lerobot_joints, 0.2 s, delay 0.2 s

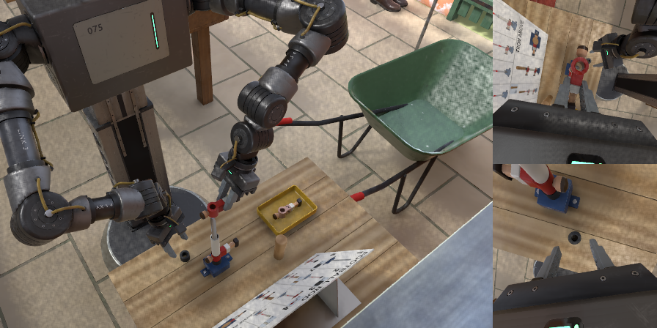R joints 61 17 -112 101 -49 -45 -47, 407 -77 69, 26 15 -96, 49 -87 0, 55. L joints 99 18 -114 104 -46 5 -93, 500 34 314, 0 -37 -93, -100 -1 1, 19. Torso joints 857. Base. Camera 996 -277 1169, -51 38 -77, 58 81 2
{"right_j1.pos": 61.3, "right_j2.pos": 16.9, "right_j3.pos": -112.4, "right_j4.pos": 100.8, "right_j5.pos": -49.1, "right_j6.pos": -45.3, "right_j7.pos": -46.7, "right_grip.pos": 50, "left_j1.pos": 98.6, "left_j2.pos": 18.0, "left_j3.pos": -113.7, "left_j4.pos": 103.5, "left_j5.pos": -45.9, "left_j6.pos": 5.2, "left_j7.pos": -93.4, "left_grip.pos": 17, "t1.pos": 856.9, "forward.pos": 0.0, "left.pos": 0.0, "turn_left.pos": 0.0}

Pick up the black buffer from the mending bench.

{"right_j1.pos": 58.5, "right_j2.pos": 14.7, "right_j3.pos": -115.2, "right_j4.pos": 91.6, "right_j5.pos": -40.4, "right_j6.pos": -42.4, "right_j7.pos": -54.5, "right_grip.pos": 50, "left_j1.pos": 95.2, "left_j2.pos": 17.8, "left_j3.pos": -114.9, "left_j4.pos": 102.5, "left_j5.pos": -44.1, "left_j6.pos": 2.1, "left_j7.pos": -95.2, "left_grip.pos": 0, "t1.pos": 858.1, "forward.pos": 0.1, "left.pos": 0.0, "turn_left.pos": 0.0}
